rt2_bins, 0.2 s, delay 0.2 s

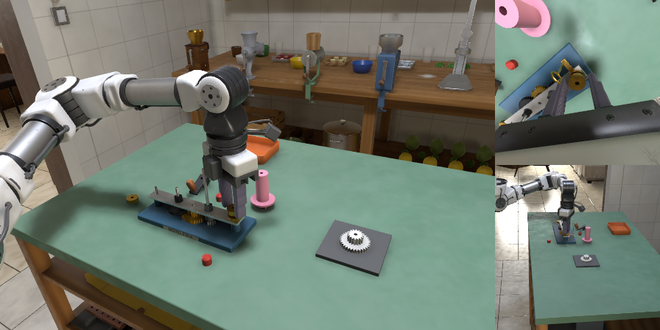R 560 -259 72, 1 1 -100, -58 -81 -1, 35. Base. Camera 51 -495 458, 82 33 -47, 34 -94 -6

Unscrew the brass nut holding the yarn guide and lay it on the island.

0 128 128 128 128 129 101 174 128 128 128
